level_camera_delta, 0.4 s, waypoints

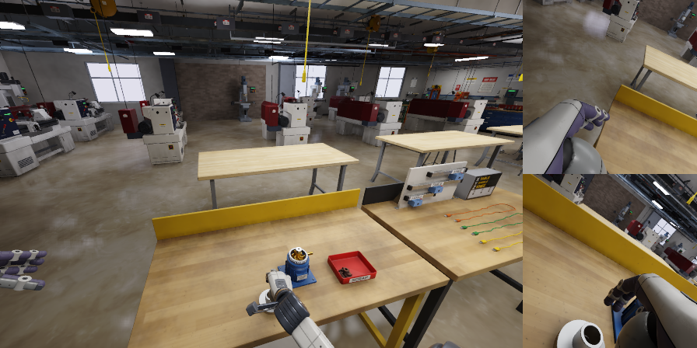R 35 681 498, -11 93 36, -7 -36 93, 56, tips 15 11 124, 24 83 126, 6 82 125, -10 40 66, -22 39 59. L -440 330 285, 61 58 53, 72 -14 -68, 96, tips 15 12 123, 21 -106 124, 4 -106 125, -13 -107 122, -28 -104 102. Base. Camera 1643, 0 40 92, 100 0 0

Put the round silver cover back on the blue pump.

R502508508491499497492t500509499i500496500m500496500r500500499l500500500 L500499500 B500500500
